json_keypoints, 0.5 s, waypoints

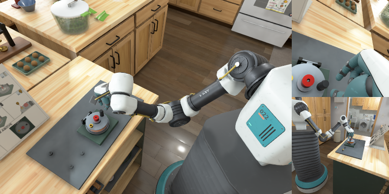R 485 -367 126, 5 4 -100, 42 -91 -1, 8, tips 15 30 124, 17 63 126, 6 43 70, -10 40 61, -21 40 55. Camera 505 149 798, -24 -59 -77, -95 31 6
{"arm": {"points": [479.0, -371.7, 246.1, 479.4, -354.3, 126.5, 491.4, -379.9, 126.2], "thumb": [15.2, 29.8, 124.1], "index": [16.9, 63.0, 125.8], "middle": [6.0, 43.1, 70.0], "ring": [-10.0, 39.9, 61.3], "little": [-21.4, 40.0, 55.4]}}

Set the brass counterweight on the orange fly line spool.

{"arm": {"points": [340.1, -409.6, 205.4, 390.4, -391.8, 96.3, 389.5, -428.3, 96.1], "thumb": [14.9, 24.4, 124.8], "index": [15.2, 68.8, 125.5], "middle": [6.1, 43.4, 73.8], "ring": [-9.9, 40.2, 65.8], "little": [-21.6, 38.8, 59.3]}}
